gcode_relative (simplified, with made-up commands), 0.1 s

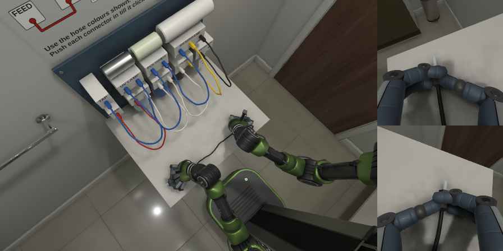R 474 -191 8, 11 -71 -70, -91 -36 22, 0, tips 0 -7 125, 12 -1 126, -12 15 130. L 477 289 8, 13 71 -70, 90 -38 -22, 0, tips 0 7 125, 12 1 126, -12 -16 130. Base. Camera 417 254 991, 20 -20 -96, -65 -76 2

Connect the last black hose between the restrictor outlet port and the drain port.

T1 G91 G1 X1.0 Y0.4 Z3.0
T2 G91 G1 X0.1 Y0.0 Z2.9
